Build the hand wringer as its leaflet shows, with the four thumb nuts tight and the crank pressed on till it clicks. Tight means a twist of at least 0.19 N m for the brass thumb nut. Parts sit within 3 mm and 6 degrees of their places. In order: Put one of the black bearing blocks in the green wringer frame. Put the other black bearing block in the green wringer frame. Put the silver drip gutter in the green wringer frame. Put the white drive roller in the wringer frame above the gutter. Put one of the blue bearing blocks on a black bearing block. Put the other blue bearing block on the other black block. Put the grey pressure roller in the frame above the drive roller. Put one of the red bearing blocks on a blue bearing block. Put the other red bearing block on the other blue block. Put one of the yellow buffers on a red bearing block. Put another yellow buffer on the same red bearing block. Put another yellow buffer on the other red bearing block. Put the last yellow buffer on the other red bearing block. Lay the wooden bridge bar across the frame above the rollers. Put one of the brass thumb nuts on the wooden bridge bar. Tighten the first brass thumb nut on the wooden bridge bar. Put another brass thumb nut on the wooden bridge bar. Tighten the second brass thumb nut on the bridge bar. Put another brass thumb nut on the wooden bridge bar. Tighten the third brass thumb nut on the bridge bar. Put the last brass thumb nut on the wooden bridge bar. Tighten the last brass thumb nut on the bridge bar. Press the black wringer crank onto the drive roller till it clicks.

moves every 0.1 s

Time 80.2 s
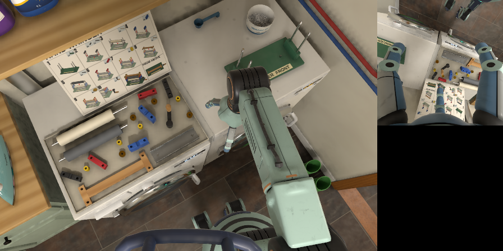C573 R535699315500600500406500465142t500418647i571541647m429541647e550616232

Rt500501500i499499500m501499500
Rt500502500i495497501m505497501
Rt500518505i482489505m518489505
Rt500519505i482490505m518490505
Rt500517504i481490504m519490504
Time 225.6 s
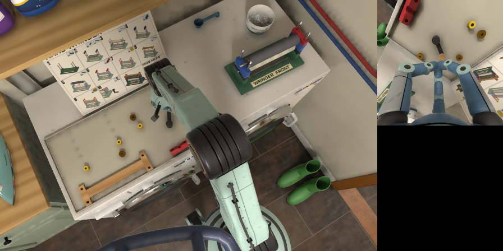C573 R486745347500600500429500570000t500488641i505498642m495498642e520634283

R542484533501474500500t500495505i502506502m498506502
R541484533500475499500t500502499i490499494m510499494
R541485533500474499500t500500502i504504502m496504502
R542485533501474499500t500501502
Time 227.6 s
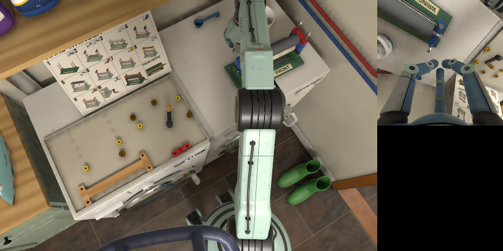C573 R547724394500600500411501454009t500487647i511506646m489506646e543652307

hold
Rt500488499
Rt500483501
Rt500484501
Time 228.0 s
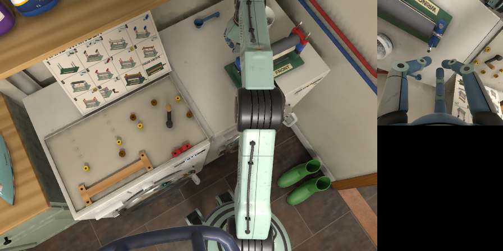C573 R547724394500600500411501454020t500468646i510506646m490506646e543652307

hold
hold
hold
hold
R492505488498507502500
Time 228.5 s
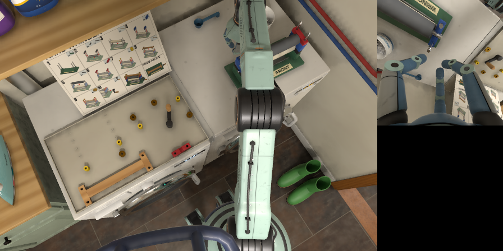C573 R547724394500600500411501454025t500461646i510506646m490506646e543652307

R484511475496514505500
R479515466495518506500
R476518462494521507500
R475519460493523507500
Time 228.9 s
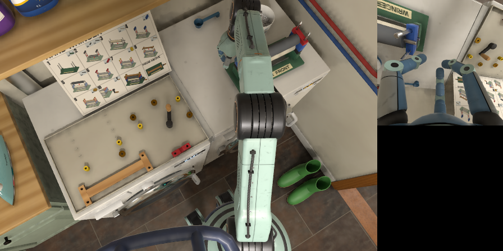C573 R538731380491599495403490479025t500461646i510506646m490505646e541644300

R475518459492523506500
R475518460491522506500
R475518460491522506500
R475518460490522505500
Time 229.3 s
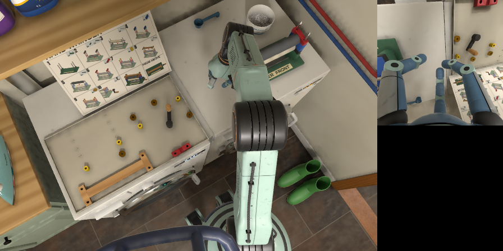C573 R528738365481598489402482510025t500461646i510506646m490505646e539637293

R474519459489521505500
R475519459488521505500
R475519459488521505500
R474519460487521504500
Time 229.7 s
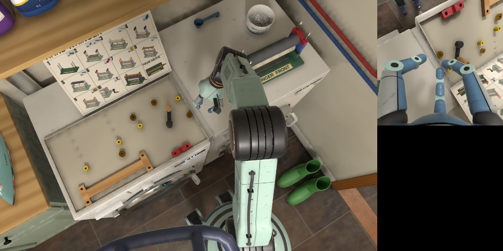C573 R515747344468593481414480548025t500461646i510506646m490505646e537634288

R475519460487521503500
R475519460486520503500
R476518461486519503500
R478517465487517502500
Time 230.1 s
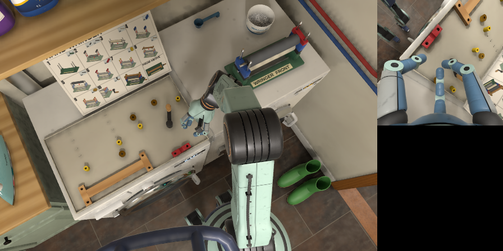C573 R504755326457587474434490575025t500461646i510506646m490505646e535634287

R481516470488514502500
R486516478491510501500
R492513487495506501500
R497508494
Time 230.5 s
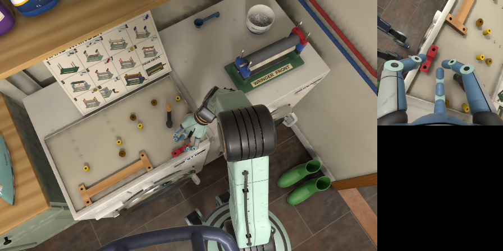C573 R497761317452583470447499585025t500461646i510506646m490505646e532636290

hold
R500500500500500500500
hold
hold
R499509496
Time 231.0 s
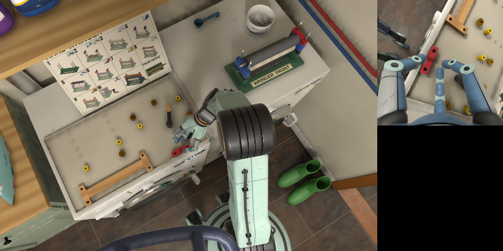C573 R497762316451582470448500585025t500461646i510506646m490505646e532636290

R498519493
R498521493
R499517495
R500514497
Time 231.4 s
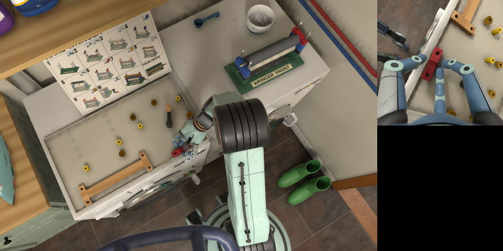C573 R496770313451582470448500585025t500461646i510506646m490505646e531640295

R500510500
R499506503
R497502506
R495500507
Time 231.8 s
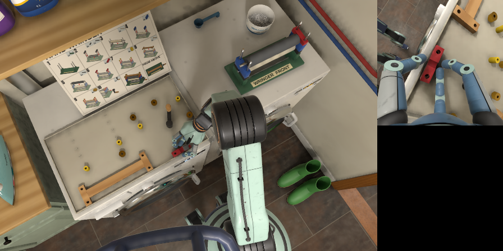C573 R496773314451582470448500585025t500461646i510506646m490505646e530642297

R495500508
R495501509
R494502510
R494502510
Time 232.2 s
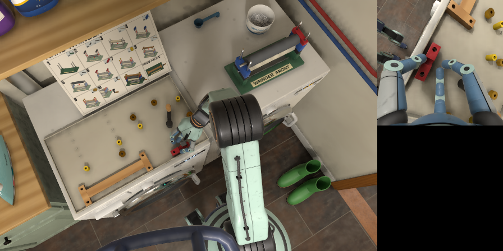C573 R493774318451582470448500585026t500460646i510506646m490505646e529644298

R495502508t500501501
R502501504t500502501
R509500501t500503500
R512501503500500501500t500504500
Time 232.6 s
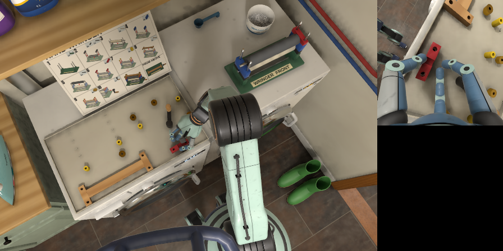C573 R494774320451582470448500585025t500462647i510506646m490505646e529645299

R512501505
R507500504500500500500t500500499
Rt500498499
Rt500497500
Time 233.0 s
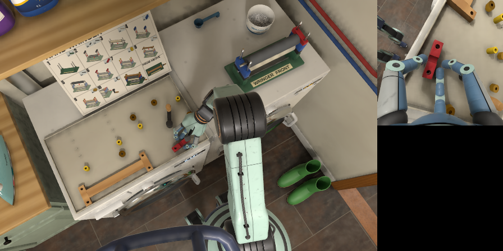C573 R497774321451582470448500585024t500463646i510506646m490505646e531645300

R500500500
hold
hold
R502500498500494500500
R503500496500488500500
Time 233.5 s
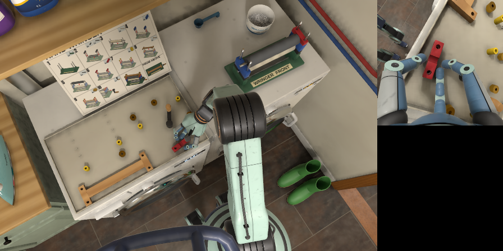C573 R497774321451582469447500585026t500460647i510506646m490505646e531645300

R504501500500491500500
R505501503
R504502504
R502504502
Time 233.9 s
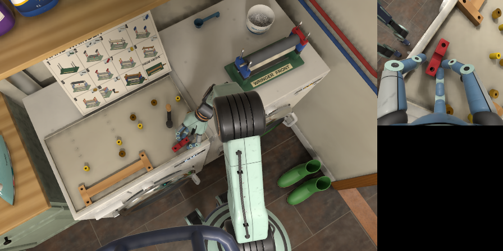C573 R499774322455582465438500579026t500460647i510506646m490505646e531647302

hold
hold
Rm500501501
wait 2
Rt500512500i499499500m501500500
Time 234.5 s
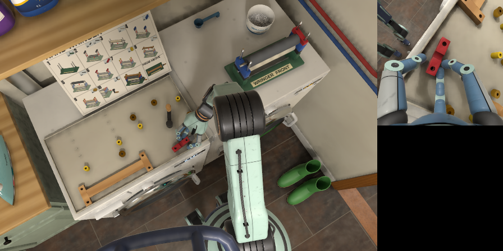C573 R499775322455582465439500579025t500460647i510506646m490506647e531647302

Rm500499500
Rt500513500m500499500
Rt500513500m499500500
Rt500505498i494496497m506496497
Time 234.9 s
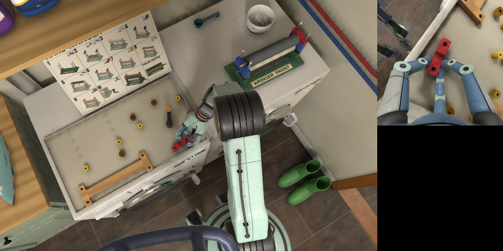C573 R499775322455582465438500579016t500473648i509506647m491506647e531647302

Rt500513493i482488487m519488487
Rt500522488i472482477m529482476
Rt500526486i473483476m527482475
R500498500t500527486i473483476m528483475
